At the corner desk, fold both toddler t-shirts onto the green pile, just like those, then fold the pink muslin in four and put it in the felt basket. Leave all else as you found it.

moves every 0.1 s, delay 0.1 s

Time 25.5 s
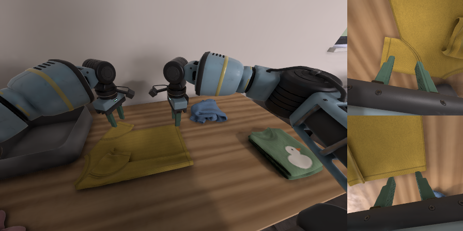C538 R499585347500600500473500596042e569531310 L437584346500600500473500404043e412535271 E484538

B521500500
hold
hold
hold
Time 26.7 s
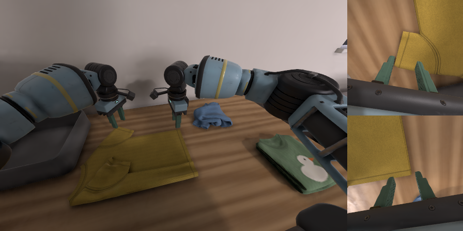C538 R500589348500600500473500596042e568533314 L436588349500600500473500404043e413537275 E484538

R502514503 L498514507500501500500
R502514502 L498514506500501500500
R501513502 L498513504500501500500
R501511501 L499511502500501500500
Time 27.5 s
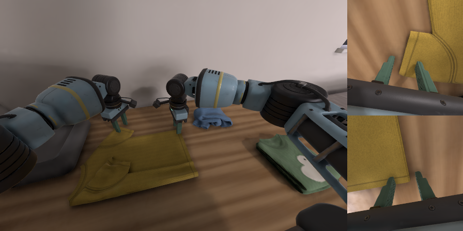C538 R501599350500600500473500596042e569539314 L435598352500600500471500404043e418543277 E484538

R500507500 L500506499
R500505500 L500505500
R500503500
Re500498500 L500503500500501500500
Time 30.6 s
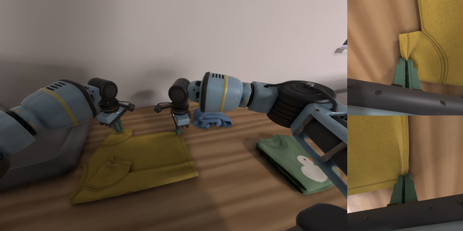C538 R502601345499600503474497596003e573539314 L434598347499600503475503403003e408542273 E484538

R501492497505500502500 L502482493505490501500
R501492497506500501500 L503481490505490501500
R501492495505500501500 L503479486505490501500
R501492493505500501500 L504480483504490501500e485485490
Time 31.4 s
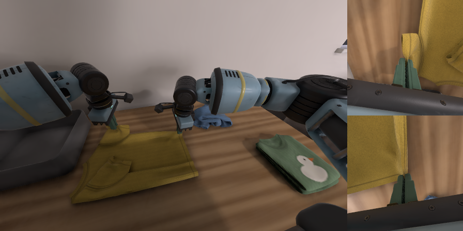C538 R503594341494598518474481595003e581535312 L437581336493598518505518402003e394532265 E484538

R502495488505500501500e508494497 L508489467504490500500e485491489
R503495487505500501500 L509491466504490501500e488491487
R503497487505500501500 L509494466504490501500e490493490
R504500487505500501500 L509500466504490501500e491495491
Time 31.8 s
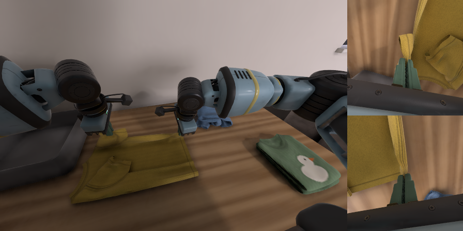C538 R504591335493596526474473593003e584532311 L440576321488596523519525405003e388528259 E484538

R503500488505500502500 L508504467504490501500
R503501488505500502500 L508506468504490501500
R502502489505500501500 L508508471505491500500
R502504490505500501500 L507512473505491501500
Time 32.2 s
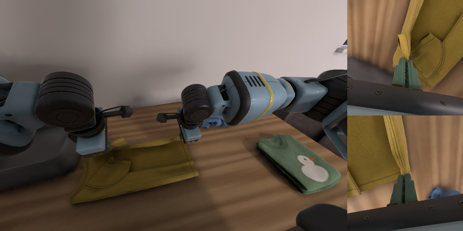C538 R505591330490594533475465590003e587532310 L444576307482594528532533411003e385526256 E484538

R502506492505500501500 L505515477504490501500
R502506493505500501500 L505516481504490501500
R502506495505500501500 L504517485504490501500e505502507
R501506496505500501500 L503517488505490501500
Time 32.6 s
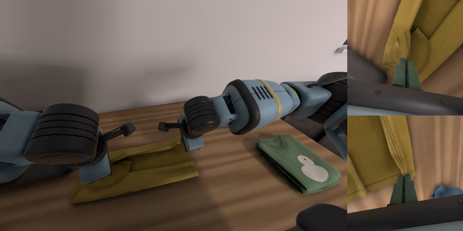C538 R506593326489591540476458588003e589533309 L446582297476592532544540419003e385528257 E484538

R500507497505500501500 L503516492505490501500
R500507498505500502500 L502516494504490501500
R500506499505500502500 L501515496504491501500
R500504499505500501500 L500513498505491501500
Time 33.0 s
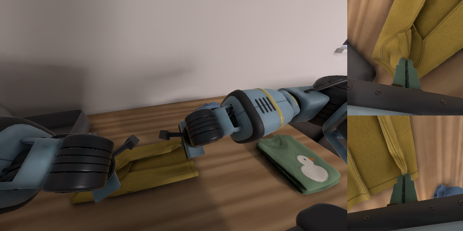C538 R507596325487587547477451584003e589535310 L447589293470589534554546430003e389531260 E484538

R500502500 L500508499
R500501500501500500500 L500503500501498500500
hold
hold
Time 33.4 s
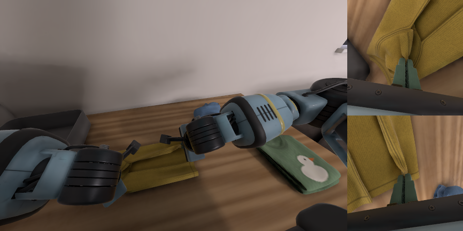C538 R507597324486585551477447582003e589536310 L447593292466587536560549437003e391533262 E484538

L499499503
R500500499 L498499506
L498499506
R501500499501500500510 L499500504500500500510
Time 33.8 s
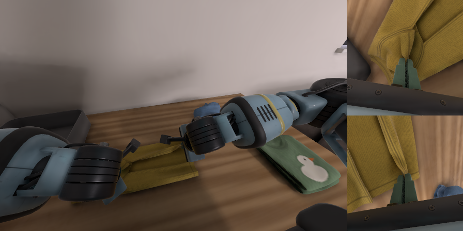C538 R507597324486585551477447582003e589536310 L447593294466587536560549437003e390533262 E484538

R501500498501500500509 L500500502500500500508
R501499498500500500510 L501500500500500500516
R500499498 L502499499
R501499498500500500508 L503499498500500500507
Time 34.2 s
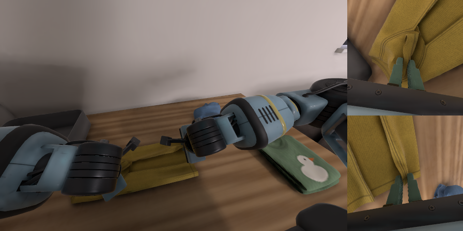C538 R507597323486585551477447582017e589536310 L447593295466587535560549437018e390533262 E484538

R501499495e501497500 L504499496
R502499492e501495500 L506499493
R503499489 L508499490e505498504
R504498487500500500505 L509499488500500500505e509495505
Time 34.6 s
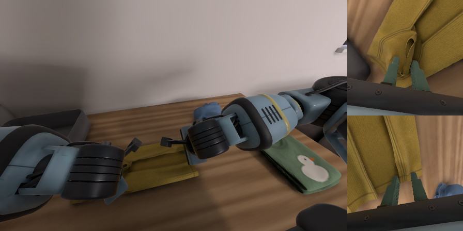C538 R507596321486585551477447582025e589535309 L448592293466587536560549437025e392533263 E484538

R503498487 L509499491e507492504
R504499487499501500503 L508499494499501500500e508493504
R503496488495504501500 L506495498497505498500e499491498
R503495488491508501500 L504493501494508496505e490496493
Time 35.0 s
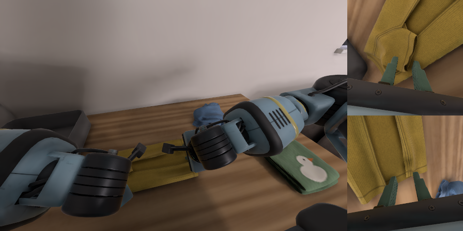C538 R509596316486585551478447582033e589534309 L452592289466587536559549436030e395530265 E484538

R502487489490509501500 L503485505493510494500
R503486488489509500504 L502484505492511494500
R504484489489510501500 L502481507493511495500
R503483489489510501503 L502480508493510495505
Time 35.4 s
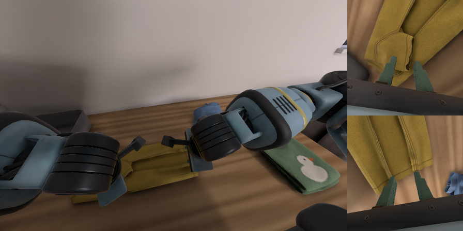C538 R510591311491591540489459591037e589532309 L454587290478593531553538424035e390528261 E484538

R503484490489509501500 L501481508493510495500
R503486491489509501500 L501483508493510495500
R502489493489510501500 L502487508492511495500
R502492495490510501500 L503492509493511495500
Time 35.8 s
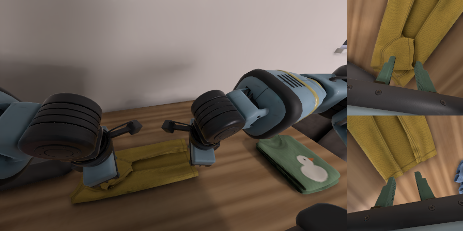C538 R512585306494596526503474597040e591529308 L454579294489597523542526413040e387527258 E484538

R501497496493510501500 L504497509495513497500
R501500496497511501503 L505499508497515499503
R500500496499512501500 L506500508498517500500
R500500497499512502500 L506500508498517501500
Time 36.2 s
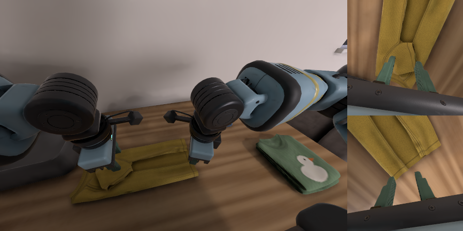C538 R512583304496599516522485596043e590529308 L456576298498599516521516404043e387529259 E484538

R500500497499512502500 L507501508498516501500
R500501497499512501500 L509501509498517500500e509500507
R499500497499511501500 L509501509498517500500
R498500497499512502500 L509500510498516500500
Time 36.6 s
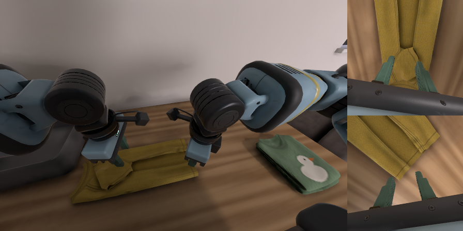C538 R512583303497599516537487592043e590529308 L459576301501599513499513401043e390529261 E484538

R498500497499512502500 L511500510498517500500
R498501497499512501500e497497501 L511501510498517500500
R498501497499511501500 L512502510498516500500
R498500497499511502500 L513502510498516500500
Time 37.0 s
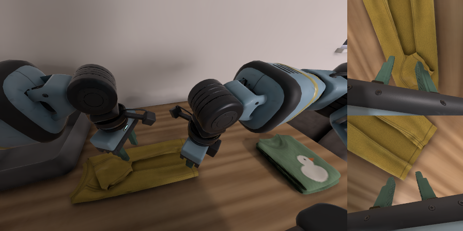C538 R512583302497599515553489584043e589528309 L464576305504600509474509404043e394530264 E484538

R498500498498512502500 L513502511498517500500
R498501498498512502500 L514502511498517500500
R497501498499512501500 L515502512498517500500
R497501497499512501500 L515502512498516500500
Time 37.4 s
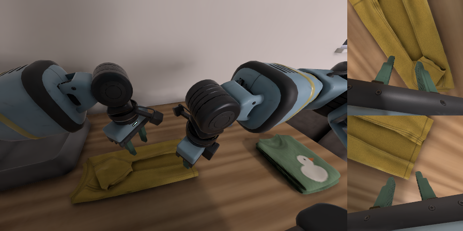C538 R511583301497599513568492573043e588528309 L470577310505600504451506413043e401532269 E484538

R496501497499512502500 L516503512498516500500
R496501498499511502500e497498500 L517504512498517501500e522499509
R496501498499511501500e497496501 L517504512499517501500
R496501498499512501500 L518504513499517500500
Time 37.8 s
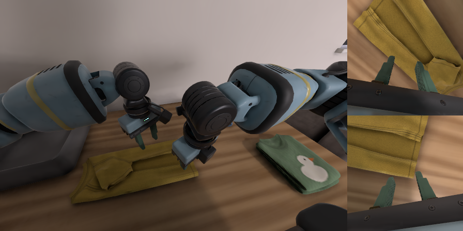C538 R509583299497599512580495560043e586528309 L477579315506600499430503428043e410533273 E484538

R496502498499512502500 L518505513498516500500
R496502498499512502500 L519505513498516500500
R495502498499512502500 L520505513498517500500
R495502498499512501500 L520506514498517500500
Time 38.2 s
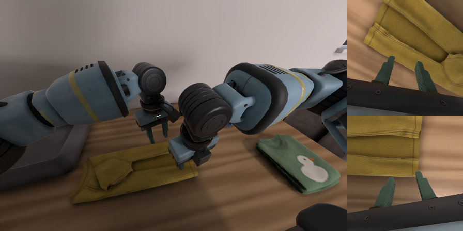C538 R507584299497599511589497545043e584527310 L485581321505600494415501448043e421535277 E484538

R495502498499512501500 L521507515498516500500
R495502498499511502500 L520507514499515501500
R497502499499506501500 L512504508500510501500
hold
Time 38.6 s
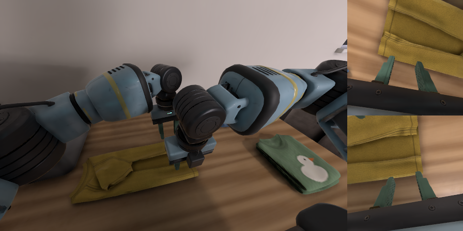C538 R505585298497599510596500528043e581528311 L494583327503599490404500471043e436537280 E484538

R499500500500500500500
L500500500
hold
B500495500
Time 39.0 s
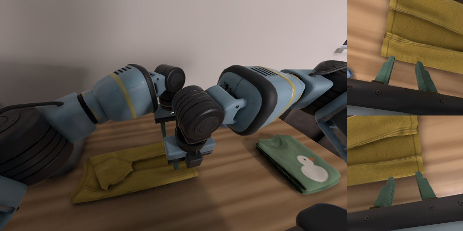C538 R505585298497599510596500526043e581528311 L495584327502599490404500474043e438537280 E484538

B499487500
R502500500 B499479500
B500476500
B500479500
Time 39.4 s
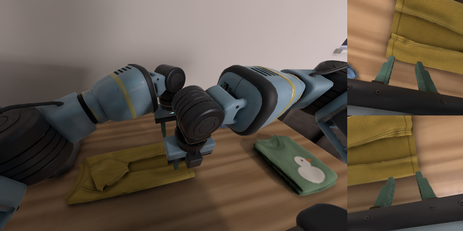C538 R505585298497599510596500527043e581528311 L495584327503600490404500474043e438537280 E484538

B500486500
hold
hold
hold
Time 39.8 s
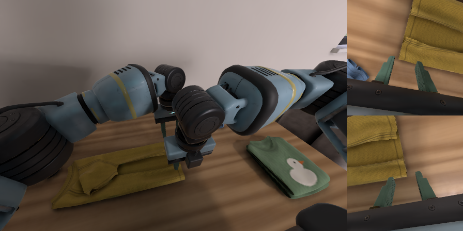C538 R505585298497599510596500527043e581528311 L494584327502600490404500473043e437537280 E484538

hold
hold
hold
hold
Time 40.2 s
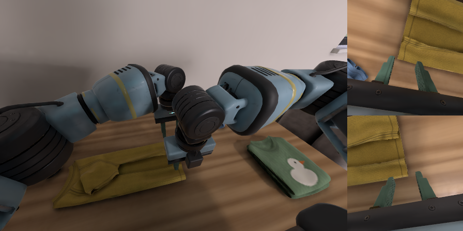C538 R505585298497599510596500527043e581528311 L495584327502600490404500474043e438537280 E484538

R498507500 L502507499
R497514501 L504514498
R496517502 L505517498
R496515501 L505515498
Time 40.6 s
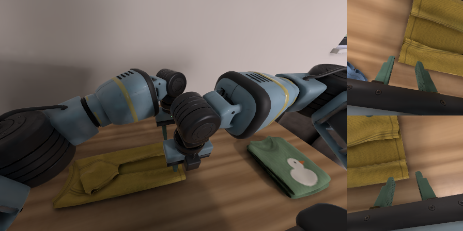C538 R504589298497599510596500527043e580530311 L496588327502600490404500473043e438539280 E484538

R497514500 L504514498
R497513501 L503513498
R498513501 L502512499
R499511500 L501511500
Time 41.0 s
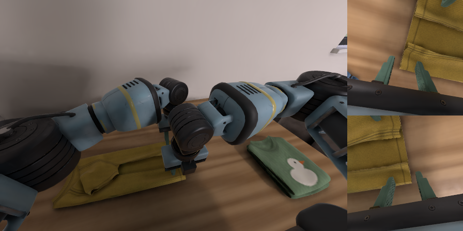C538 R503595298497599510596500527043e578533312 L497594326502600490404500473043e439542280 E484538

R500510500 L500510500
R500510500 L500509499
R500509500 L500508500
R500507500 L500508500
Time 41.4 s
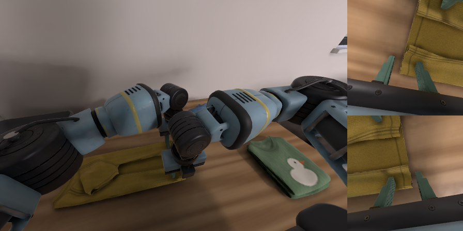C538 R503600298497599510596500527043e578536313 L498598326503599490404500473043e439545280 E484538

R500507500 L500507500
R500506500 L500506500
R500505501 L500506500
hold
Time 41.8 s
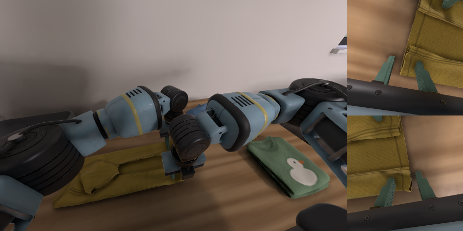C538 R502601298496599510596501527043e578538313 L497599327502600491404500473043e439546280 E484538

hold
R498505500500500499494 L498506499499500499494
R496505499500500499487 L495506499499500499486
R495505499e490498501 L494506498
R497505500500501499490 L496506499500500499493
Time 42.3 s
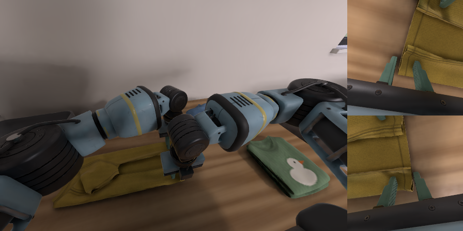C538 R501601298496599510596501527030e577538313 L496599326502600490404499473029e438546280 E484538

R496505499500500499490 L495506499
R497505499500500499492 L496506499499500499490
R497505499 L495506499499500499490e494500500
R498505500500500499495 L497506499500500499494
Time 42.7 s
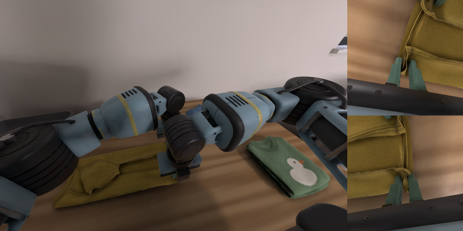C538 R499601298496599510596501527013e575537314 L495599326502600491404499473013e436546280 E484538

R497505500 L497506499
L498506499499500500500
R499505500
L498506499
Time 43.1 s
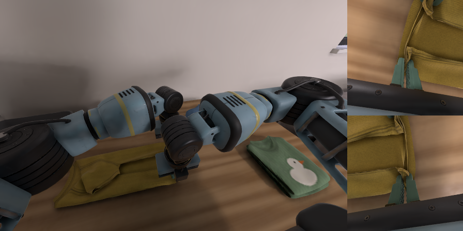C538 R498601297497599510596501527007e573537314 L494599325502600491404500474006e434545280 E484538

R499505500
L498506500
hold
hold
hold
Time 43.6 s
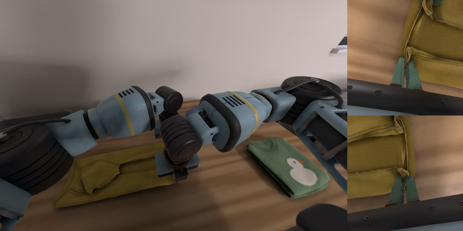C538 R498601297497599511596500527007e573537314 L494599325502600491404500474006e434545280 E484538

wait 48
R499496500 L497497500
R498487499 L497488499
R497481499 L498481500
R498479499500500500495 L499478499500500500495
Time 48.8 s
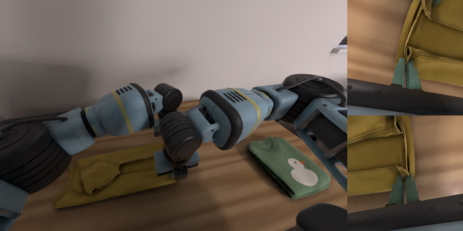C538 R498597297497599510596500527007e573535313 L493596325502600490404500474005e434544279 E484538

R498479499 L499479499
R498479500 L498479500
R498480499 L498480500
R498480499e498486498 L498480499e500496500
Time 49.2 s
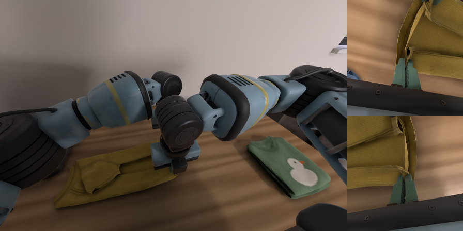C538 R497588297497599510596500527004e572531313 L492586325502600491404500474004e433540279 E484538

R498481499e498486498 L498480499e499486499
R498481500500500499500 L498481500500500499500
R498480500 L498480500
R498480499 L498481500
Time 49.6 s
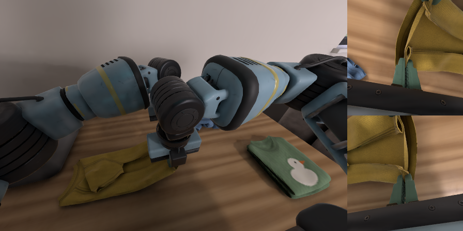C538 R496578296498599510596499527004e571524312 L491577324503600491403501474004e432533279 E484538

R498481499 L498480500500499499500
R498481499500500499500 L499481499
R498481499 L498481500
R498481500 L498481500
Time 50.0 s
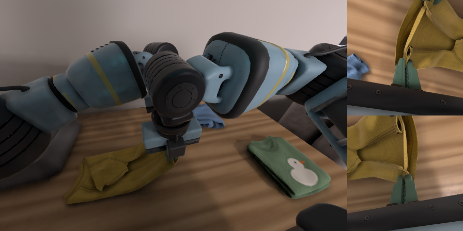C538 R495571296499599510596499527004e570521311 L490569324504599491404501473004e432530278 E484538

R499481500500500499500 L499481499500500499500
R499482499 L499481499
R498482499e497487496 L498481500e502487496
R498482499500500499500 L498482500500500499500
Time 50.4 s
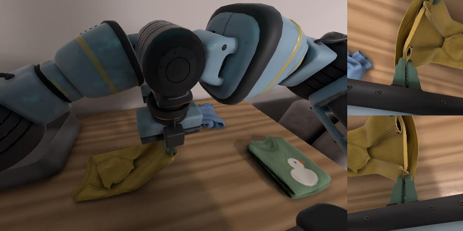C538 R494563296500599510596498527004e569517310 L490561324505599491404502473004e433526278 E484538

R498481500 L498482500
R498483499 L498484500
R499490500 L499489500
R500497500
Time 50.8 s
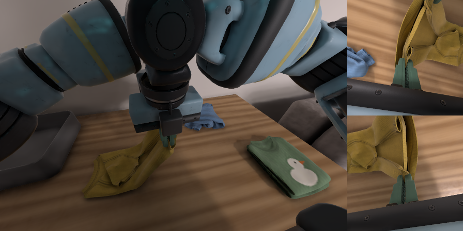C538 R493555296500599510596497527004e567512308 L489553324506599491404503473004e434522277 E484538

hold
R500500500
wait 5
B500502500
B500509500
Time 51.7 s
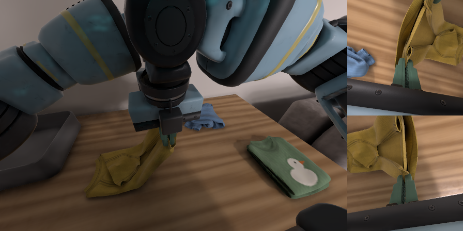C538 R493555296500599510596497527004e567512308 L489553324506599491404503473004e434521277 E484538

B500517500
L498500499500500499500 B500524500
B500528500
B500528500
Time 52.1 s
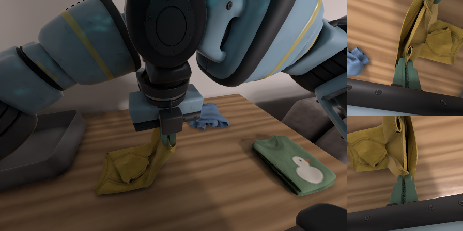C538 R493555296500599510596497527004e567512308 L489553324506599491404504473004e434522277 E484538

L500500500 B501525500
B501518500
B500510500
hold
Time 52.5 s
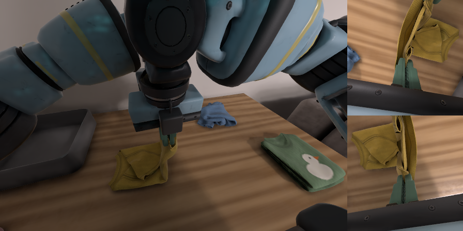C538 R494555296501599511596497526004e568512308 L489553324507599491404504473004e434522277 E484538

hold
hold
hold
hold
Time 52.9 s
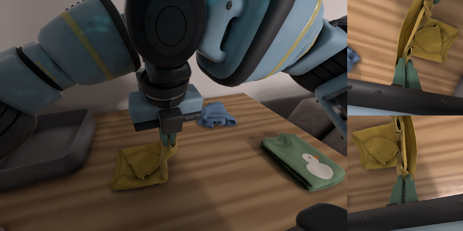C538 R493555296500599510596497526004e567512308 L489553324506599491404503473004e433522277 E484538

hold
hold
R499503500 L499503500
R499506501500500499500 L499506500500500499500
R498508501501501498500 L498508501500500498500
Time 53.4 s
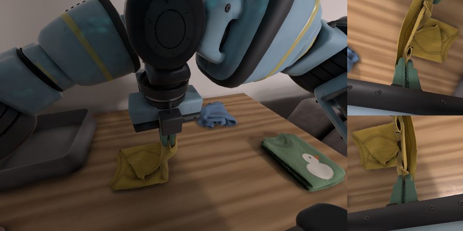C538 R493556296500599510596497527004e567512308 L489554324506599491404504473004e433522277 E484538

R497508501 L497508501
R496508500500500499500 L496508500501501499500
R496508500500500499500 L495508499501501499500
R493507500 L493507499500500498500
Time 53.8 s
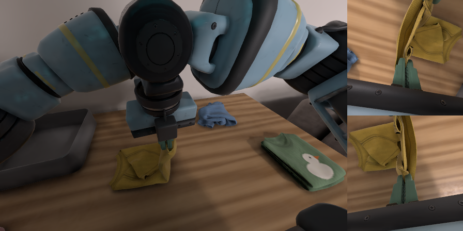C538 R492560296503599511596494526004e564513309 L487558324508599492404506474004e429525277 E484538

R489507499501501499500 L489507499
R484507497501501498500 L484507497500500499500
R480507496 L479507496501500499500
R477507496500500499500 L477507496501501498500
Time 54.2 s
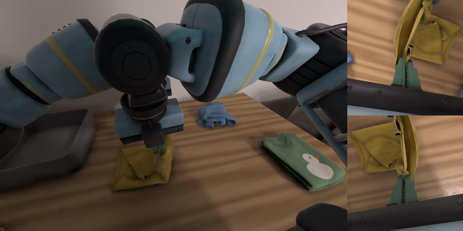C538 R486562295505599512597492525004e559514309 L482561323510599492404508474004e424527277 E484538

R476507496500500499500 L476508495e473506493
R477508496501500499500 L477509495500500499500e477505494
R478510496501501499500 L478509496500500499500e478506493
R480512497 L480511496
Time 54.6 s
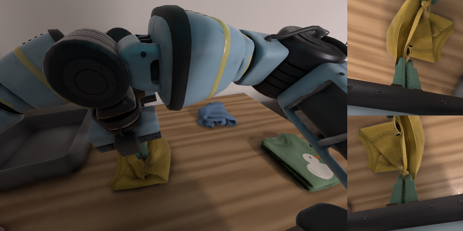C538 R476566294507599513596490525004e548515308 L472564321512599493404510475004e412530274 E484538

R482515497500500499500 L481515497500500498500
R483518497500500498500 L483518497
R483521498 L483521496500501499500
R484522498501501499500e481507496 L483523496500501499500
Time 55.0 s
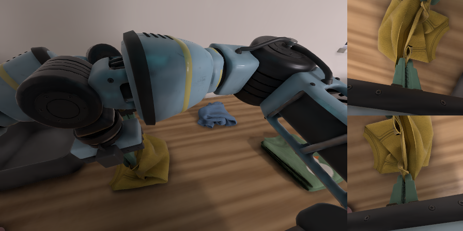C538 R468573292509599513596488524004e538518307 L464571319514599493404512475004e404535271 E484538

R485522498 L484522498
R486521498501500499500 L486521497501500498500
R488521498 L487521498
R489518498500500499500 L489519498
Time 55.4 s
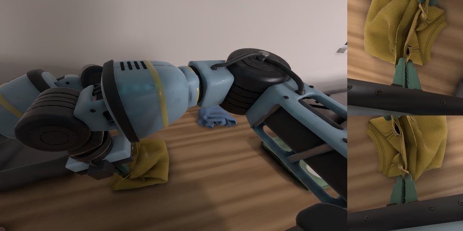C538 R462583291511598514596486523004e531522305 L457581318516598494404515476004e397542267 E484538

R491517498500501499500 L491517498500501499500
R492516498501501499500 L491516498
R492515499501500499500 L492516499500500498500e491505494
R493515499501500498500 L494514499e492505494
